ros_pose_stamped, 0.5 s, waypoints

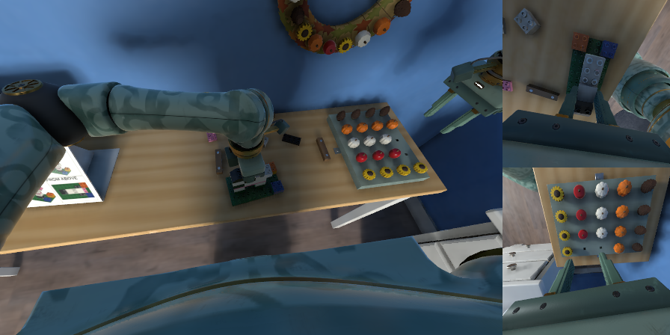R 421 -521 183, 0 0 -100, 99 16 0, 47. L 380 -28 101, 0 0 -100, -99 -15 0, 31. Base. Camera 166 -9 528, 47 -6 -88, -13 -99 0
right_pose: {position: {x: 0.4209, y: -0.5213, z: 0.1828}, orientation: {x: 0.648, y: 0.762, z: 0.001, w: 0.002}}
right_gripper: {position: 0.0465}
left_pose: {position: {x: 0.3798, y: -0.0282, z: 0.1015}, orientation: {x: 0.758, y: -0.653, z: 0.002, w: 0.001}}
left_gripper: {position: 0.0308}
base: {forward: 0.0000, left: 0.0000, turn_left: 0.000}

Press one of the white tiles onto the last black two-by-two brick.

right_pose: {position: {x: 0.4211, y: -0.5214, z: 0.1834}, orientation: {x: 0.648, y: 0.762, z: 0.001, w: 0.003}}
left_pose: {position: {x: 0.3800, y: -0.0284, z: 0.1000}, orientation: {x: 0.757, y: -0.653, z: 0.002, w: 0.001}}
left_gripper: {position: 0.0408}
